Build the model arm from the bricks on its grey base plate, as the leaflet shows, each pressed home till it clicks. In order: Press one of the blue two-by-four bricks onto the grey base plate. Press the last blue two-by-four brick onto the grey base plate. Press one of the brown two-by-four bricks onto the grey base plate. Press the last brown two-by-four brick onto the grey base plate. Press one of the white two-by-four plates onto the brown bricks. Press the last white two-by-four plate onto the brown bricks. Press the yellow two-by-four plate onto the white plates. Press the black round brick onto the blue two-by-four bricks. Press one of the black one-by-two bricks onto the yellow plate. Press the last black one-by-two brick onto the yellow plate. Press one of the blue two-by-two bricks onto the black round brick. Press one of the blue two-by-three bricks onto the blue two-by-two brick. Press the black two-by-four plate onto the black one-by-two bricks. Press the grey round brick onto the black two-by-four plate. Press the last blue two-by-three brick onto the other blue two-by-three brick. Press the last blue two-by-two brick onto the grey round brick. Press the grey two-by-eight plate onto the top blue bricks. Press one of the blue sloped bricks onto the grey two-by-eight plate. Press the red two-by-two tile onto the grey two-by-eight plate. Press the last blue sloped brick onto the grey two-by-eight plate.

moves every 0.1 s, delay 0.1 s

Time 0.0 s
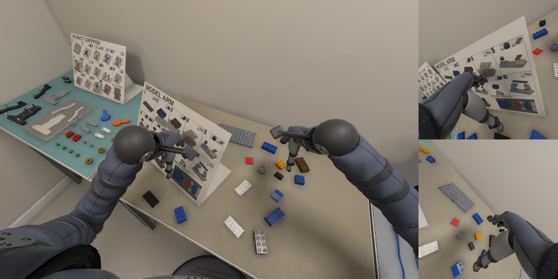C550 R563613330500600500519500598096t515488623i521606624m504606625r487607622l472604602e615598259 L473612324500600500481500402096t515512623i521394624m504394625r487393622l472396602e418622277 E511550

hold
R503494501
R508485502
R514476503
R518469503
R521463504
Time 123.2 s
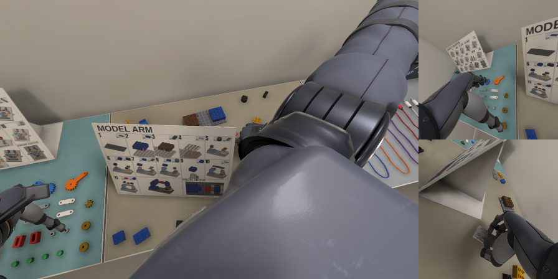C562 R538658328500600500406500533007t518530607i519562608m507544563r490541557l478541551e589538339 L406608261500600500573500431096t515512623i521394624m504394625r487393622l472396602e415618189 E454562

R492495542500517500500
R491496539500517500500
R489497535500517500500
R486498532501517500500
R483500529501518500500
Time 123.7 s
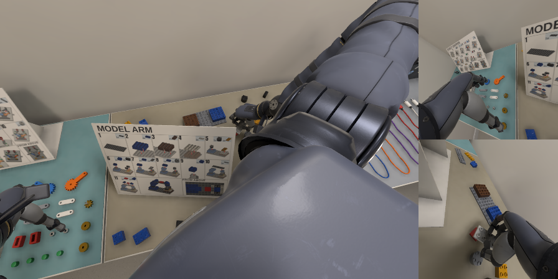C562 R533656349500600499421500562008t518530607i519562608m506545563r490542556l478542551e589537339 L406608261500600500573500431096t515512623i521394624m504394625r487393622l472396602e415618189 E454562

R481502525501518500500
R477504519500517500500
R473507513500517500500
R466508507501517500500
R459506504500517500500
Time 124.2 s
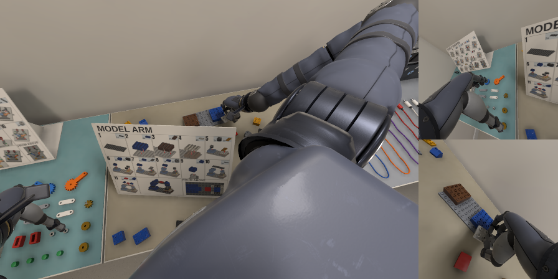C562 R521657362499600500446500584008t518530607i519562608m506545563r490542556l478542551e590551338 L406608261500600500573500431096t515512623i521394624m504394625r487393622l472396602e415618189 E454562

R453502503500514500500
R450498502500510500500
R450493502500506500500
R451488502e467537503
R456491502
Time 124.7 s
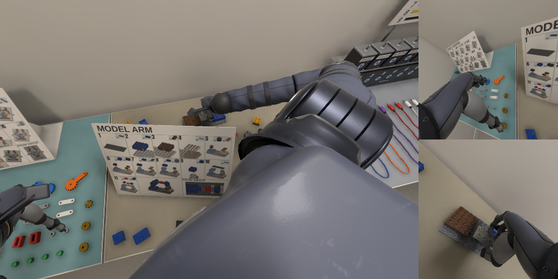C562 R496658363499600499466500594008t518530607i519562608m506545563r490542556l478542551e581583335 L406608261500600500573500431096t515512623i521394624m504394625r487393622l472396602e415618189 E454562

R461499502501499500500
R472509502
R487516501
R497515500
R501508499
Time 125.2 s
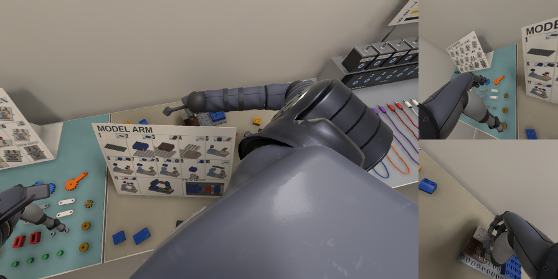C562 R478659365500600500466500594008t518530607i519562608m506545563r490542556l478542551e567596335 L406608261500600500573500431096t515512623i521394624m504394625r487393622l472396602e416618189 E454562

hold
hold
hold
R500502502500501500500
R502503503
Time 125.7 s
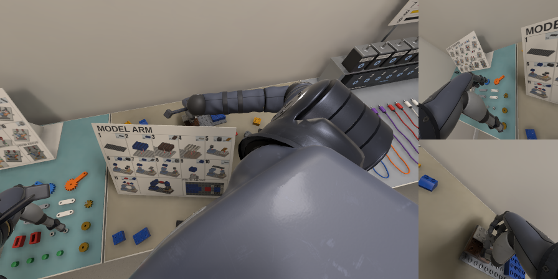C562 R478661364500600500466500594008t518530607i519562608m506545563r490542556l478542551e567597335 L406608261500600500573500431096t515512623i521394624m504394625r487393622l472396602e415618189 E454562

R502503503500501500500
R501503502
R500502501
R500502501
R500502500
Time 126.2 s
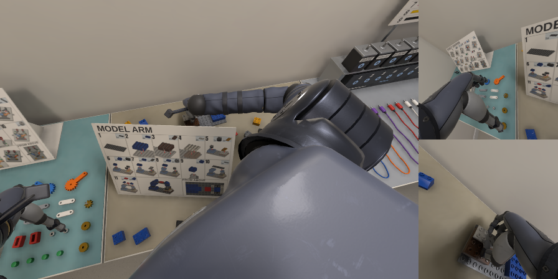C562 R479663366500600500467500594008t518530607i519562608m506545563r490542556l478542551e566597335 L406608261500600500573500431096t515512623i521394624m504394625r487393622l472396602e415618189 E454562

R501502500
Rt500507496i500493496r500501500
Rt501508496i501492496
hold
R501502500
R501503500
R501506500
R501509499
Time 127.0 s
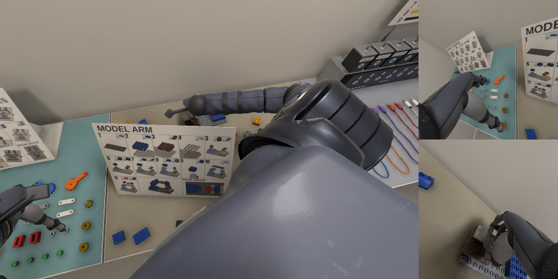C562 R479663366499600500467500594008t518531607i518562607m506545563r490543556l478542551e566597335 L406608261500600500573500431096t515512623i521394624m504394625r487393622l472396602e415618189 E454562

R502514499
R502518499
R503520499
R503520500
R503520500
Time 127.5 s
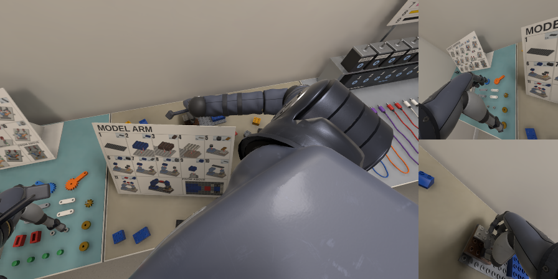C562 R478665367498600501467498594008t518531605i518563606m506545563r490543556l478542551e566598335 L405608261500600500573500431096t515512623i521394624m504394625r487393622l472396602e415618190 E454562

R503520500
hold
hold
R502514500
R501508500
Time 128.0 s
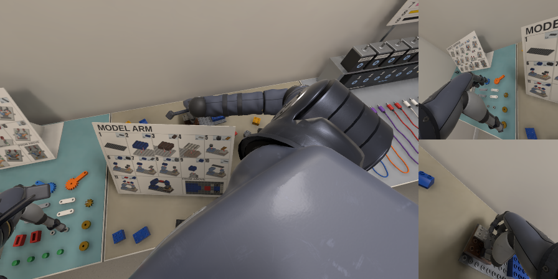C562 R478665367498600502467498594008t518531604i518564606m506545563r490543556l478542551e566598335 L405608261500600500573500431096t515512623i521394624m504394625r487393622l472396602e415618190 E454562

R501503501
R500500500t501506498i501493498
R500499500t500502499i500498499
Rt500499499i500501499
R500499500
Ri500501499
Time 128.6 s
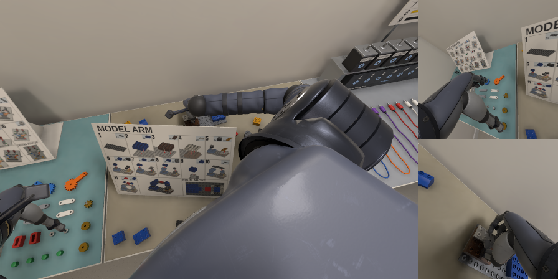C562 R479664366500600500467500594008t518531606i518563607m506545563r490543556l478542551e566598334 L406608261500600500573500431096t515512623i521394624m504394625r487393622l472396602e415618189 E454562

hold
Rm500499502r500499501l500499501
R500498500t500499501i500501501m500499505r500497503e500496503
R500489500m500498507r500498506l501498505
R500479500t499498501i499502501m500499507r500499504l501499504
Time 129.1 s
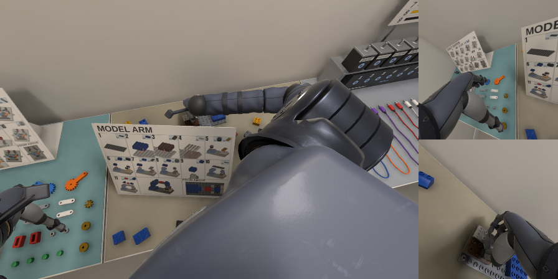C562 R479663366500600500467500594009t518529605i518564606m506544566r490540558l478541552e566597335 L406608261500600500573500431096t515512623i521394624m504394625r487393622l472396602e415618189 E454562

R499474499500496500500t500498501i499502501m500500506r500500503l501499506
R498474498500491500500r500500502
R497481498500487500500m500500502r500500502l500499504
R496488498500484500500m500500501r500500502l500500502
R496493497500482500500r500500502
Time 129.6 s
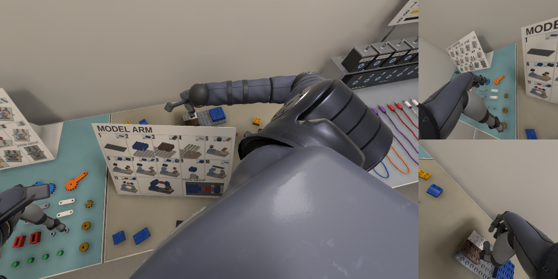C562 R478651365500600500453500588012t518527607i517567608m506543573r490540563l478539559e569591338 L406608261500600500573500431096t515512623i521394624m504394625r487393622l472396602e415618189 E454562

R496494497500482500500r500500502
R496494497500482500500r500500502
R496494497500482500500
R496494498499482500500
R496495498499482500500
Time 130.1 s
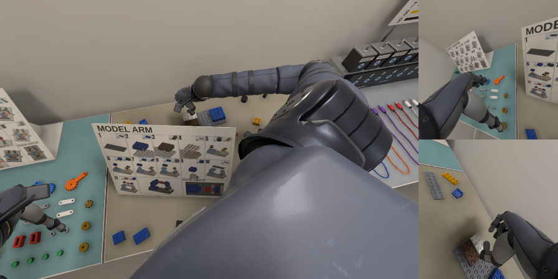C562 R475648363500600500426500567012t518527607i517567608m506543574r490540566l478539560e573583341 L406608261500600500573500431096t515512623i521394624m504394625r487393622l472396602e415618189 E454562

R496495497500482501500
R497496496500482500500
R499495496500482500500
R499496496500482500500
R501496495500482500500
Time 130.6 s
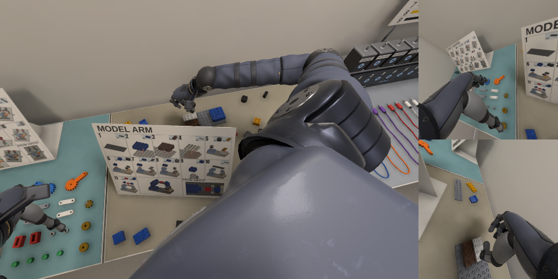C562 R474645362500600500407500538012t518527607i517567608m506543574r490540566l478539560e574577343 L406608261500600500573500431096t515512623i521394624m504394625r487393622l472396602e415618189 E454562

R502496494499482500500
R504496494499482500500
R506497494500482500500
R509497492500481500500
R511498491500481500500
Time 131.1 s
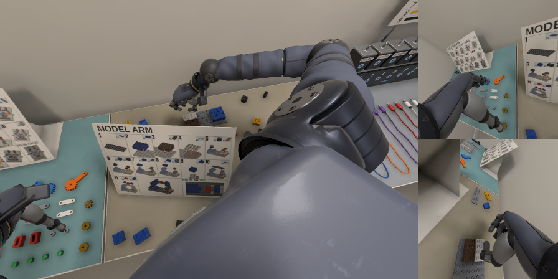C562 R476643358500600500400500504012t518527607i517567608m506543574r490540566l478539560e575572345 L406608261500600500573500431096t515512623i521394624m504394625r487393622l472396602e415618189 E454562

R515498490500482500500
R519499488500482500500
R526500485500482500500
R533502482500482500500
R540503481500484500500
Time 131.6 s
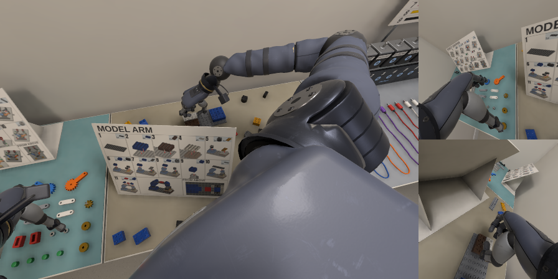C562 R487643351500600500405500470012t518527607i517567608m506543574r490540566l478539560e580567344 L406609261500600500573500431096t515512623i521394624m504394625r487393622l472396602e415618189 E454562

R546505479500486500500
R548506478499488500500
R547507478499490500500
R545507476500490500500
R544508473500489500500
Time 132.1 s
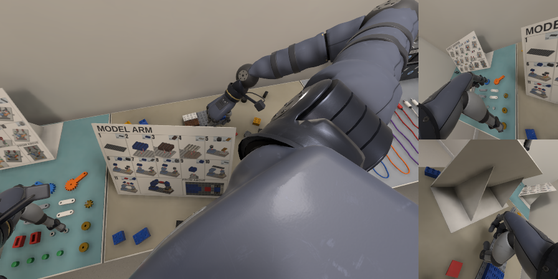C562 R512646340500600500414500449012t518527607i517567608m506543574r490540566l478539560e589550339 L406608261500600500573500431096t515512623i521394624m504394625r487393622l472396602e415618189 E454562

R542509470500487499500
R539509468500486499500
R536509465500484500500
R534510462500483500500
R529510461499482500500
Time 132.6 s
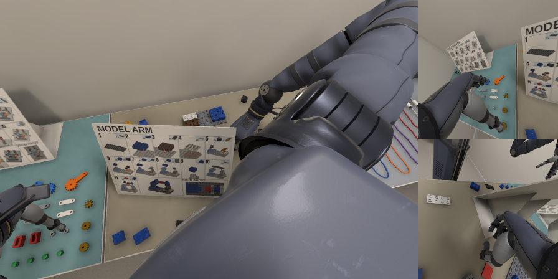C562 R534650322500600501430500428012t518527607i517567608m506543574r490540566l478539560e592538336 L406608261500600500573500431096t515512623i521394624m504394625r487393622l472396602e415618189 E454562

R524510460499482500500
R519510460500482499500
R516510461500482499500
R513509461500482500500
R511509462500482500500
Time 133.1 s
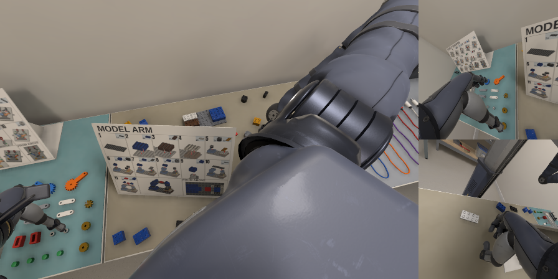C562 R545656300500600500459500409012t518527607i517567608m506543574r490540566l478539560e592540337 L406608261500600500573500431096t515512623i521394624m504394625r487393622l472396602e415618189 E454562

R510510465500484500500
R509510470500486500500
R507510476500489499500
R505510483500492499500
R502506491500495500500
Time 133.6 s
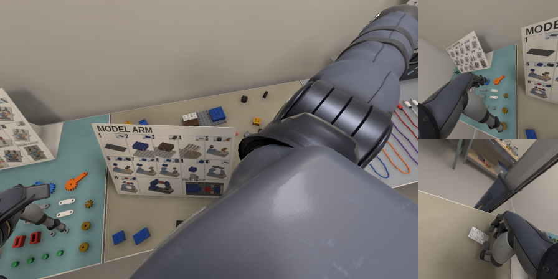C562 R550661284500600500484500401012t518527607i517567608m506543574r490540566l478539560e591551337 L406608261500600500573500431096t515512623i521394624m504394625r487393622l472396602e415618189 E454562

R501502498
hold
R500500500
hold
R500501500
R500505501
R501510501
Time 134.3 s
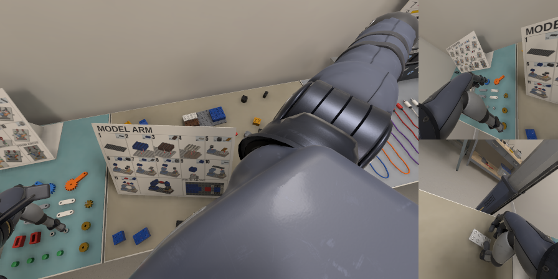C562 R551663282500600500486500401012t518527607i517567608m506543574r490540566l478539560e592554337 L406608261500600500573500431096t515512623i521394624m504394625r487393622l472396602e415618189 E454562

R501514501
R500516500499501500500
R500513500
R500509500
R500504500
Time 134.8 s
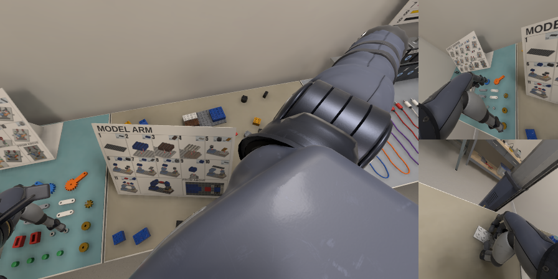C562 R551670283500600499486499401012t518527607i517567608m506543574r490540566l478539560e591560336 L406608261500600500573500431096t515512623i521394624m504394625r487393622l472396602e415618189 E454562

hold
Rt500505500i500496501
hold
hold
Rt500499500i500500501
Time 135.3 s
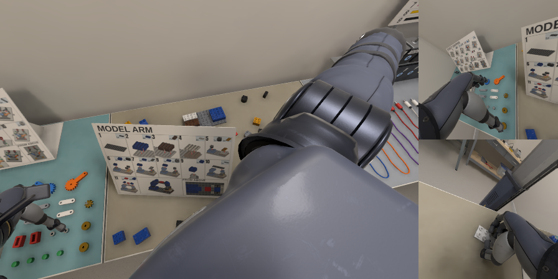C562 R551670283500600499485499401008t517530607i518564607m507543574r490540566l478539560e591561336 L406609261500600500573500431096t515512623i521394624m504394625r487393622l472396602e415618189 E454562

Rt500502499i500497499m500500499r500500499l501500499
Rt501506497i501494497m500500497r500500497l501500497
Rt501508496i502492496
R500502501i501493497m500500497r500500497
Rt501509497i501492497m500500497r500500497l500500498
Rm500500497l500500498
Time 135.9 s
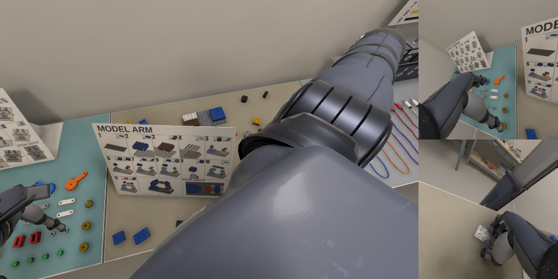C562 R551670283500600499486499401007t517531606i518563606m507543570r490540563l479539557e591561336 L406609261500600500573500431096t515512623i521394624m504394625r487393622l472396602e415618189 E454562

Rm500500497r500500497l501500498
Ri501491497m500500497r500500497l501501498
hold
R500496501m500500497r500501498l500500498
R500485501
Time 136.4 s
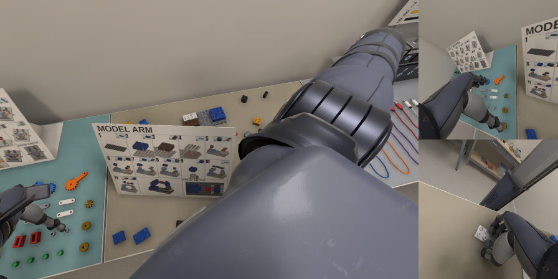C562 R551670283500600499486499401007t517531606i518563607m507544566r490540559l479540554e591561336 L406609261500600500573500431096t515512623i521394624m504394625r487393622l472396602e415618189 E454562

R496477506500502500500t501509496m500501498r500501498l500501498
R490476515500506500500
R483481526500511500500
R477490535500516500500m500501499r499501499l500501499
R474496540500518500500
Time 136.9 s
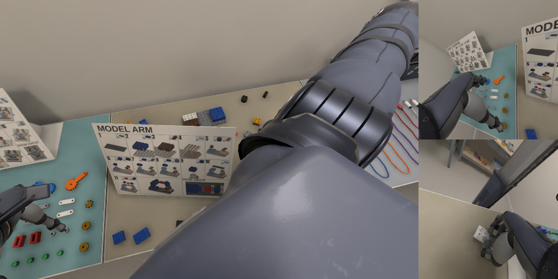C562 R546660291500600500474500404007t517531607i518562608m507544563r490541557l479541551e591550338 L406608261500600500573500431096t515512623i521394624m504394625r487393622l472396602e415618189 E454562

R474499542500518500500
R474499542500518500500r500502500
R474499541500518500500
R474499541501518500500
R473500541501518500500
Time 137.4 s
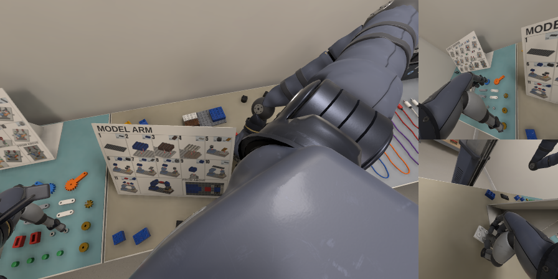C562 R531659314500600499442500418008t517531607i518562608m507545562r490543556l478542551e591549338 L406608261500600500573500431096t515512623i521394624m504394625r487393622l472396602e415618189 E454562

R473499540500518501500
R474498540500518501500
R474498539500518500500
R473497538501518500500
R473496538501518500500
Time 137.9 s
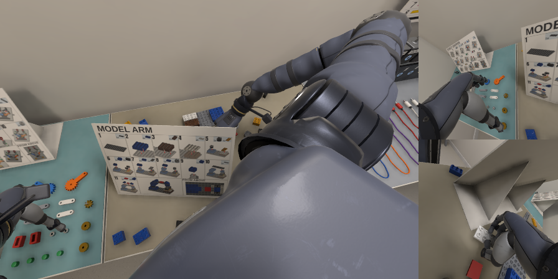C562 R516658336500600499418500443008t517531607i518562608m507545562r490543556l478542551e589555339 L406608261500600500573500431096t515512623i521394624m504394625r487393622l472396602e415618189 E454562

R473495537500518500500
R473494536500518500500e490511506
R473493536501518500500
R472491535501518500500
R473490532501518500500
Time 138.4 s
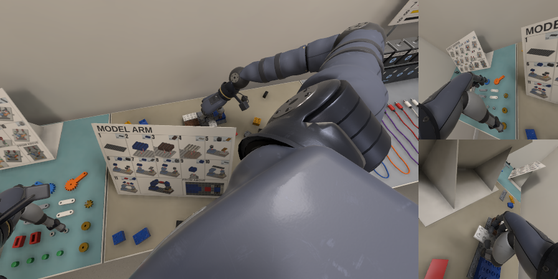C562 R501655357500600499403500474008t517531607i518562608m507545562r490543556l478542551e584561341 L406608261500600500573500431096t515512623i521394624m504394625r487393622l472396602e415618189 E454562

R473487531501518501500
R472485530500518501500
R472483527500518500500
R472480524501518500500
R473480520501518500500
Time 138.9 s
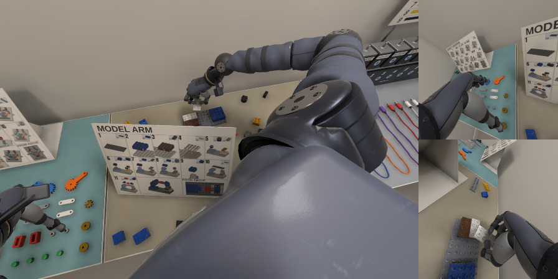C562 R486647373500600499400500508008t517531607i518562608m507545562r490543556l478542551e577567345 L406608261500600500573500431096t515512623i521394624m504394625r487393622l472396602e415618189 E454562

R477482514500518500500
R482486509500518500500
R485489504500518500500
R489493500500519500500
R493496497500519500500
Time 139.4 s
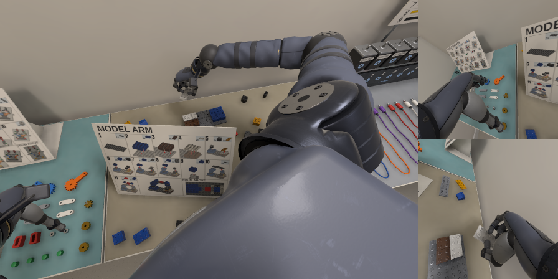C562 R475639379500600500409500541008t517531607i518562608m507545562r490543556l478542551e572570347 L406608261500600500573500431096t515512623i521394624m504394625r487393622l472396602e415618189 E454562

R496500493500518500500
R499503489500518500500
R502506486500518500500
R504509484500518500500
R506510482500518500500e498509497
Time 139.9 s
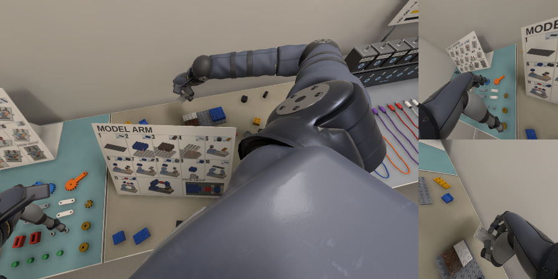C562 R474641374500600500428500569008t517531607i518562608m507545562r490543556l478542551e570574347 L406608261500600500573500431096t515512623i521394624m504394625r487393622l472396602e415618189 E454562

R508512479500518500500e498510497
R509514478500518500500e497514495
R509517477500518500500e496517494
R508521479500517500500
R507526481500515499500
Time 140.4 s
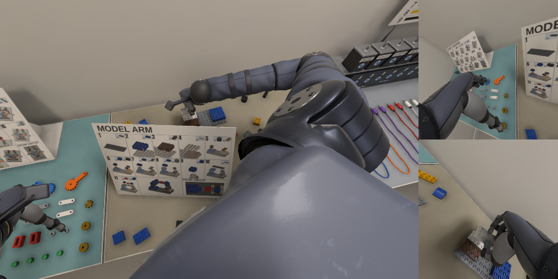C562 R479648362499600500455500589008t517531607i518562608m507545562r490543556l478542551e570580344 L406608261500600500573500431096t515512623i521394624m504394625r487393622l472396602e415618189 E454562

R506527487500511499500
R503525494
R501518498500501500500
R500508499
hold
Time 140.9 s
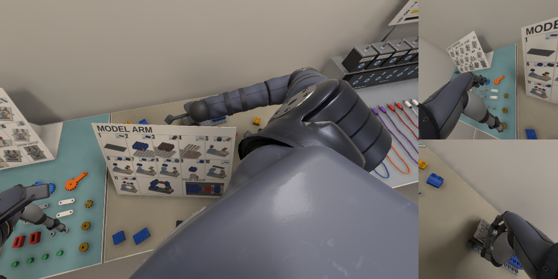C562 R481660357500600500467500595008t517531607i518562608m507545562r490543556l478542551e567589340 L406608261500600500573500431096t515512623i521394624m504394625r487393622l472396602e415618189 E454562

hold
R501504500
R501507501500499500500
R501506502
R500503502500499500500
R500502501
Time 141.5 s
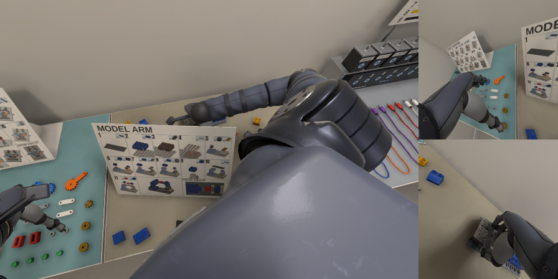C562 R481662358500600500467500594008t517531607i518562608m507545562r490543556l478542551e567590340 L406608261500600500573500431096t515512623i521394624m504394625r487393622l472396602e415618189 E454562

R501502501
R501503501
R501504501
hold
hold
